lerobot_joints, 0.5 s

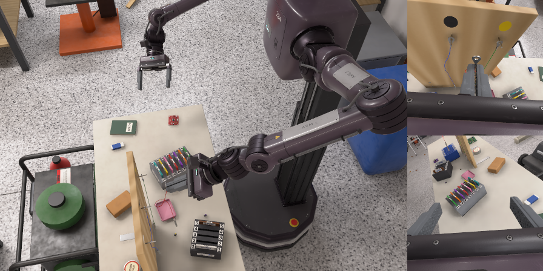R joints 33 47 -46 72 -56 31 -147, 531 -164 245, 18 88 -43, 92 -31 -25, 110. L joints 7 118 -36 120 -1 -2 -67, 525 411 439, 78 -16 -60, -12 -99 10, 2. Torso joints 945. Base. Camera 531 952 1398, -10 -58 -80, -98 18 -1
{"right_j1.pos": 33.5, "right_j2.pos": 47.3, "right_j3.pos": -46.1, "right_j4.pos": 71.6, "right_j5.pos": -56.3, "right_j6.pos": 31.2, "right_j7.pos": -147.3, "right_grip.pos": 100, "left_j1.pos": 7.2, "left_j2.pos": 117.9, "left_j3.pos": -36.1, "left_j4.pos": 119.8, "left_j5.pos": -1.3, "left_j6.pos": -2.2, "left_j7.pos": -67.0, "left_grip.pos": 2, "t1.pos": 944.9, "forward.pos": 0.0, "left.pos": 0.0, "turn_left.pos": 0.0}

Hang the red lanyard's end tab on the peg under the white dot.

{"right_j1.pos": 33.5, "right_j2.pos": 47.4, "right_j3.pos": -46.1, "right_j4.pos": 71.6, "right_j5.pos": -56.3, "right_j6.pos": 31.2, "right_j7.pos": -147.4, "right_grip.pos": 100, "left_j1.pos": 5.2, "left_j2.pos": 117.0, "left_j3.pos": -37.6, "left_j4.pos": 110.7, "left_j5.pos": -2.9, "left_j6.pos": -1.9, "left_j7.pos": -68.6, "left_grip.pos": 0, "t1.pos": 945.0, "forward.pos": 0.0, "left.pos": 0.1, "turn_left.pos": 0.0}
